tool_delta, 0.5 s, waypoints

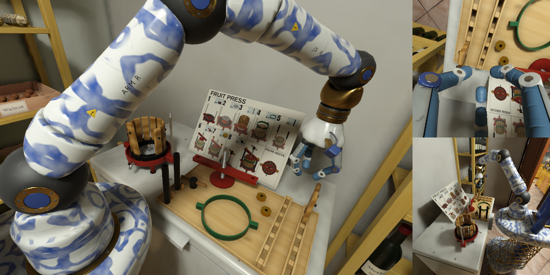R 282 310 392, -2 100 1, -66 -2 75, 32, tips 0 -24 146, 21 12 146, -21 12 146. Base. Camera 514, 3 50 87, 100 -5 0

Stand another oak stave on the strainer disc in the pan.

R485464539501499473500t500501500i500500500m500500500
